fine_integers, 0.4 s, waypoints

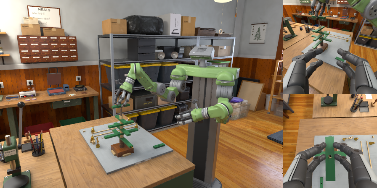R 753 -281 368, 47 -18 -87, -37 -93 0, 16, tips 18 -16 147, 18 16 146, -18 18 147, -18 -18 147. L 632 100 321, 2 -92 -39, -100 -3 0, 38, tips 18 27 147, 18 -27 147, -18 -27 147, -18 27 147. Base. Camera 1624 567 749, -77 -59 -25, -61 80 0
75277,-28071,36822,28954,-5525,7761,1619,1844,-1638,14660,1842,1581,14629,-1842,1812,14707,-1842,-1832,14702,63212,9951,32055,15259,-14820,10043,3757,1842,2692,14657,1842,-2666,14667,-1842,-2708,14653,-1842,2711,14658,0,0,0

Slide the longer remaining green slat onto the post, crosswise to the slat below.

75120,-28056,35979,28867,-5460,7668,1646,1844,-1610,14684,1842,1613,14639,-1842,-88,13907,-1842,167,13904,63193,9961,32064,15263,-14813,10034,3772,1842,2642,14667,1842,-2679,14664,-1842,-2722,14651,-1842,2647,14663,-1,7,2
